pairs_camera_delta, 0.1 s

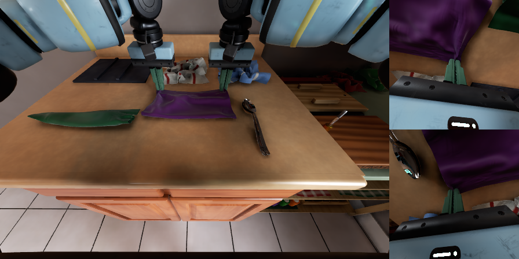R 95 -142 427, 0 62 78, -100 -1 1, 2. L -115 -145 430, -1 62 78, -100 -3 2, 2. Base. Head 0 49. Camera 1159, 0 -66 -75

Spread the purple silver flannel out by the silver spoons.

R: position x=+0 y=-16 z=-33 rotation rx=+4.5 ry=+0.3 rz=+0.4 grip=-2 | L: position x=-1 y=-14 z=-31 rotation rx=+5.0 ry=+0.0 rz=+0.7 grip=-2 | base forward=+0 left=+0 turn_left=+0.0 | head pan=+0.1 tilt=+0.0
